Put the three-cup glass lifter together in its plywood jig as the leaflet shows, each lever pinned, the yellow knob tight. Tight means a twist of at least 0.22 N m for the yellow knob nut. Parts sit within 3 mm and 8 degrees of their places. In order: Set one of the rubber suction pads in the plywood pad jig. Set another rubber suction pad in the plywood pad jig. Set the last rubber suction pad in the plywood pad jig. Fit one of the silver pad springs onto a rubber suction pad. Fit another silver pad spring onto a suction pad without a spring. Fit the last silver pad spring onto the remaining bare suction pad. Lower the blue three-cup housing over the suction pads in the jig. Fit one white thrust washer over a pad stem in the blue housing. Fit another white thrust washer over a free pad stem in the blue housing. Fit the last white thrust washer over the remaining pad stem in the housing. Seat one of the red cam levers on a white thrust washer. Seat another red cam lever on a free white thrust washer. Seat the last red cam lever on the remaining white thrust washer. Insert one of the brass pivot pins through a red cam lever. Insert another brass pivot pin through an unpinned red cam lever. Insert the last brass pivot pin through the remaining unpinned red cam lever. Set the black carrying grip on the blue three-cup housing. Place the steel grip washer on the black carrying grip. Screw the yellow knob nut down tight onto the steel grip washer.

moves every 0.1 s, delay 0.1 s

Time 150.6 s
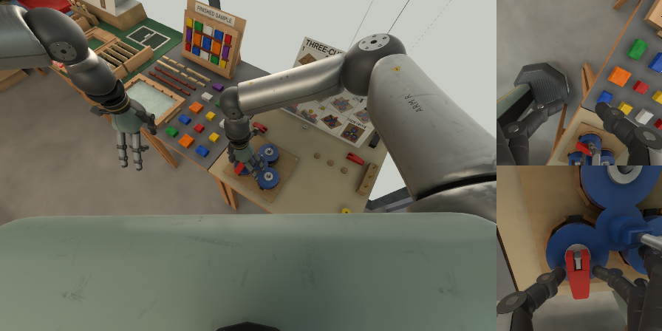C564 R492663329504600498583496445033t500474645i523579644m500524646r477579644e553555326 L419622332500600500522500598039t500529645i523398629m500473646r477398629e368523286

R503481498i500514492m500501500r500516490
R511474495t500497500i500511493m500503500r500512491
R527475488i500509493m500503500r500505496
R540477482i500508494
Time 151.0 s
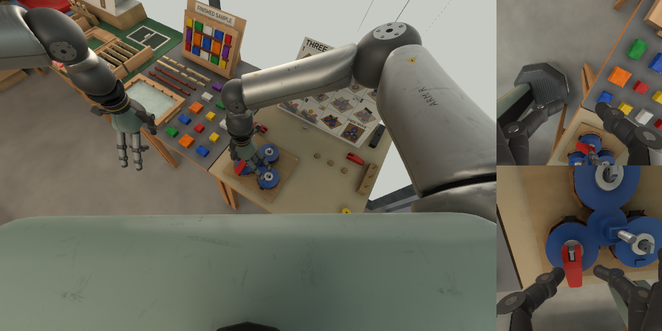C564 R493656329503600498583496445035t500473645i523595636m500525646r477596635e556551326 L419622332500600500522500598039t500529645i523398629m500473646r477398629e368523286

R547478481500501500500r500504497e543476496
R550481484500503500500r500504496e544471493
R553486488499507500500r500504496e546479488
R554492494499511499500
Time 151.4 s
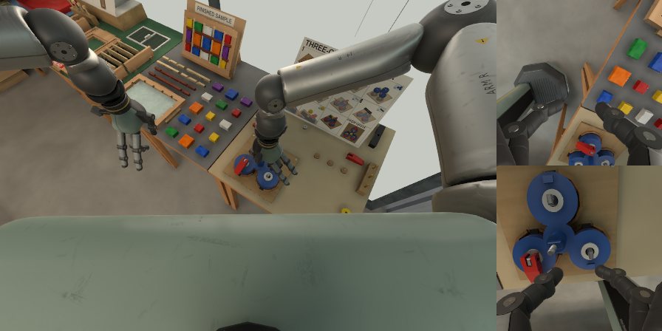C564 R512647321503600498582496443039t500471645i523602629m500527646r477599632e574541325 L419622332500600500522500598039t500529645i523398629m500473646r477398629e367524286

R556496501499514499500
R558499505499516499500
R557500505499516499500
R556500504499516499500
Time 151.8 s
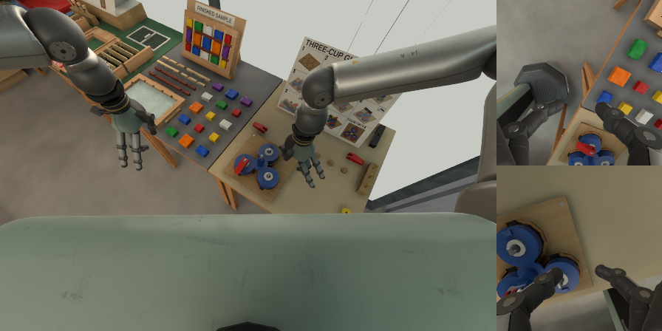C564 R536645321503600496569495428039t500470645i523602629m500527646r477598633e598538316 L419622332500600500522500598039t500529645i523398629m500473646r477398629e367524286

R555499504499516499500
R556500506499517499500e537498468
R555501507499518499500e533500468
R555504509498522499500e528507470
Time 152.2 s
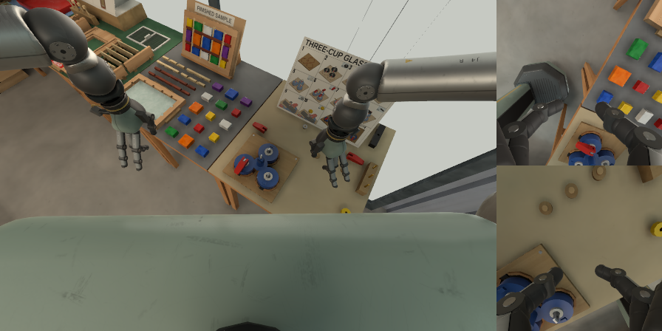C564 R563645324503600494545493411039t500470645i523602629m500528646r477598633e616538302 L418622332500600500522500598039t500529645i523398629m500473646r477398629e367524286

R552509512498525499500e521510476
R550514516498529500500e513508483
R547517519498532500500
R546518521498533500500
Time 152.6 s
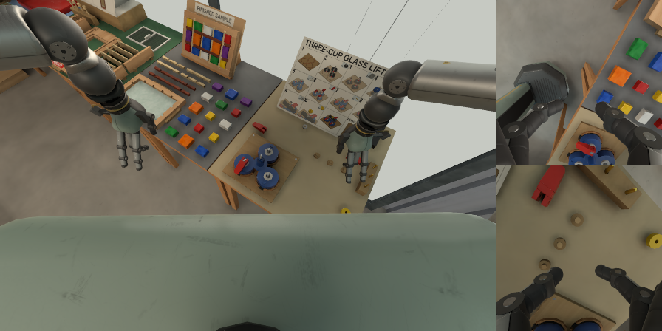C564 R583649329500599490513490401039t500470645i523602629m500528646r477598633e626541290 L418622332500600500522500598039t500529645i523398629m500473646r477398629e367524286

R544517520498533500500
R542518519498532500500
R536520516498527500500
R525521511499519500500
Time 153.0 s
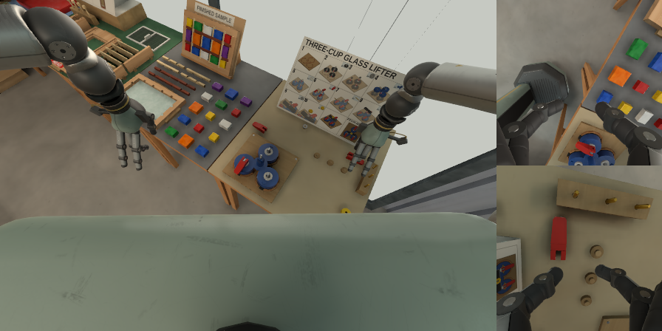C564 R602657338494599487464486408039t500470645i523602629m500528646r477598633e627546289 L418621332500600500522500598039t500529645i523398629m500473646r477398629e367523286

R512520505500509500500
R503515501501503500500
hold
R500500499
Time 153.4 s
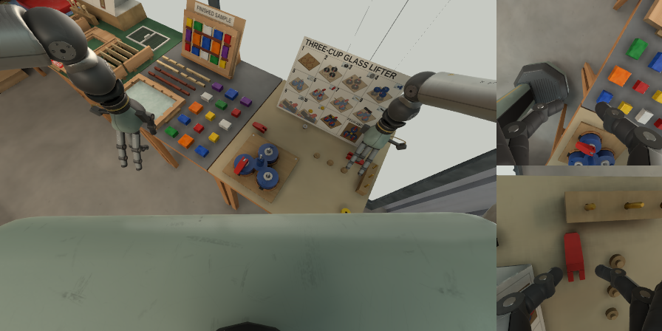C564 R610666341491599487448484416039t500470645i523602629m500528646r477598633e625551291 L418621332500600500522500598039t500529645i523398629m500473646r477398629e367523286

hold
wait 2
R499499499
R497499499
hold
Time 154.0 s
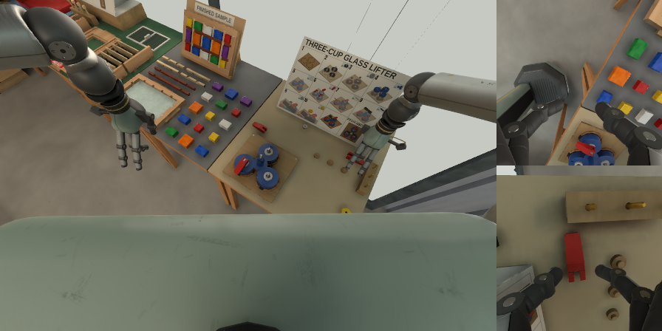C564 R610666342492599487448485416039t500470645i523602629m500528646r477598633e625551291 L418621332500600500522500598039t500529645i523398629m500473646r477398629e367523286

hold
hold
R500507499
R501514500
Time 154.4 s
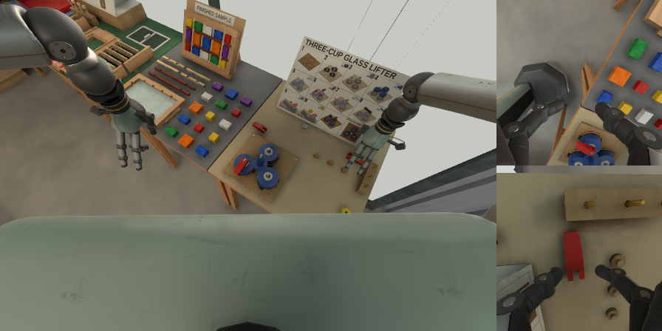C564 R609666342492599488448485416039t500470645i523602629m500528646r477598633e625551291 L418621332500600500522500598039t500529645i523398629m500473646r477398629e367523286

R501515500
R499512500
R499507499
hold
